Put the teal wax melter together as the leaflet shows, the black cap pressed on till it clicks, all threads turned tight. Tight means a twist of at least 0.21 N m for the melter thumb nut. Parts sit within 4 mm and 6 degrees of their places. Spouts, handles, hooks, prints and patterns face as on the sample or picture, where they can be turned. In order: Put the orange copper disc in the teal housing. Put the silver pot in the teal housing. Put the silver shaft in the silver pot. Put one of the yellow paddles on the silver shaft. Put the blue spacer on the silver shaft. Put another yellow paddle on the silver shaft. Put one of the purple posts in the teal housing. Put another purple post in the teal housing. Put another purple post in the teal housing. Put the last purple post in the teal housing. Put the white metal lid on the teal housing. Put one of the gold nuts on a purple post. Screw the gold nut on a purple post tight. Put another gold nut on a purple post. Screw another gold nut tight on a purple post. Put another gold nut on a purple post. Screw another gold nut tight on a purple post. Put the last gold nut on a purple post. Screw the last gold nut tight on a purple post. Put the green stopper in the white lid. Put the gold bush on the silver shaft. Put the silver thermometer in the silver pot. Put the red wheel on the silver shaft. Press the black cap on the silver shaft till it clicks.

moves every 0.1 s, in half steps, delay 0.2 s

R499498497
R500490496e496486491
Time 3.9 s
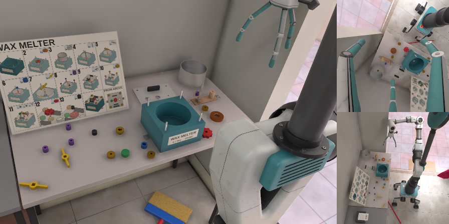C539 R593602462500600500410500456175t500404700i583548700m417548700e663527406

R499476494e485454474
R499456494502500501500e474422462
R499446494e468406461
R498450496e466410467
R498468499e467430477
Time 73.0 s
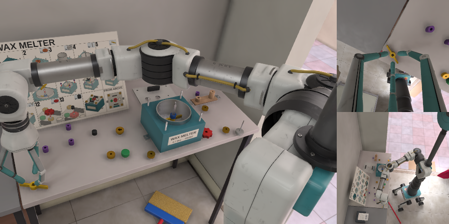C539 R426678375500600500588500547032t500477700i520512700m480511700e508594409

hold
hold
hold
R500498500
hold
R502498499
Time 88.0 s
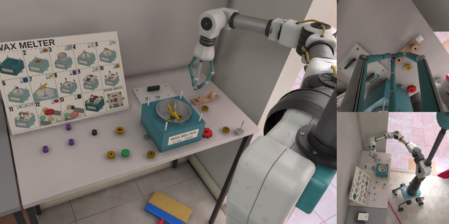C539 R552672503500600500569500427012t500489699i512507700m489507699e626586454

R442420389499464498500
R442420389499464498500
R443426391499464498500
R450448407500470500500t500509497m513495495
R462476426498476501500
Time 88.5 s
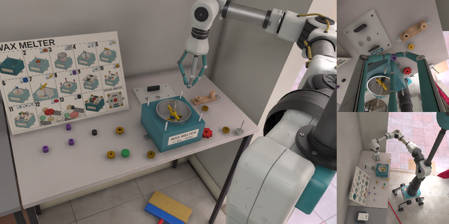C539 R540656481500600501585500448012t500490699i512507700m489505699e626582454

R477492455m514497495
R490498475497492500500
hold
hold
Ri484492494m512495496
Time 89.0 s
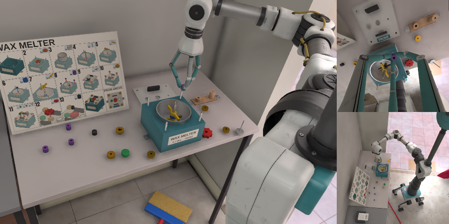C539 R533651470500600500591500459012t500490699i513507700m490506698e622581456

hold
R499500498502500499500
R496502498
R495502496503500498500t500508497i483492493
R494502495505500496500
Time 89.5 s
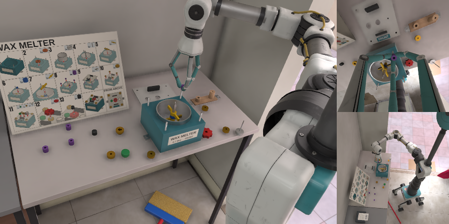C539 R533652469500600500592500460012t500490699i513507700m490507699e621581456

R494504495
R495508496
R498510497
R500512497t500507498m513496495
R500510497
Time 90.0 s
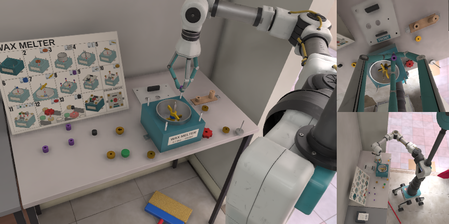C539 R532653469502600502592499460012t500490698i513507700m490507699e619581457

R500506497
hold
hold
hold
R500512497
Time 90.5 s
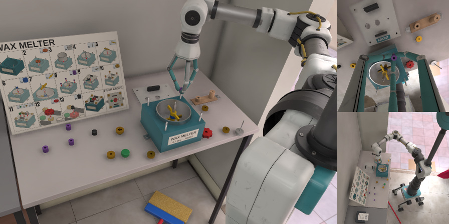C539 R532655469502600502592499460012t500490699i513507699m490507698e619582457

R500528497
R500538497
R500538497t500505499i487494495m510497497
R499526496t500502499i495498498m503499499
Rt500499500i501500500m499500500
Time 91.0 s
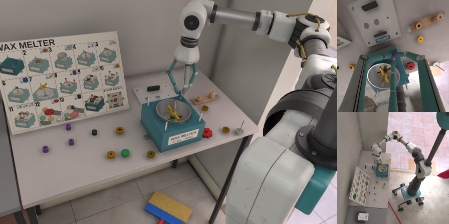C539 R532660469502600502592499460012t500490699i513507700m490507699e619583457

Rt500499500i501501500m499501500
Rt500498500i501501500m499501500
R500498497t500498500i501501500m498501500
Rt500494500i504502500m496502500
Rt500494500i503502499m496502500
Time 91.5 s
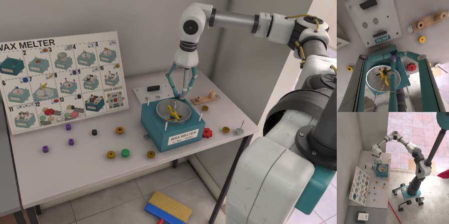C539 R532662469502600502592499460016t500488699i515509700m488508699e619584457

Rt500495500i501501499
Ri499500500m498500500
hold
Rm499500501
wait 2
R500466497e502486499
R495436496500496500500t500498501i501500500m499501500
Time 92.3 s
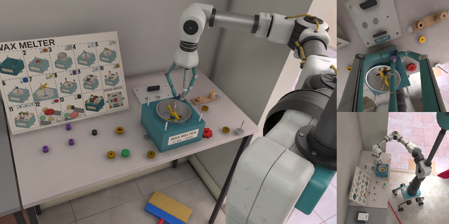C539 R532662469502600502592499460026t500481699i517510699m483510700e619584457

R468416486500494500500
R435420475500490500500t500499500
R398444465500488500500
R376470459500488500500
R367488453500488500500
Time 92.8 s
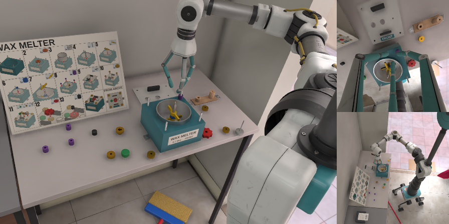C539 R526650467502600502593499463029t500479700i518510700m482511700e615580458

R363496451500488500500e370494508
R362502452498488501500e367494500
R362508452500488503500
R364520452500488503500
R367532453500488503500
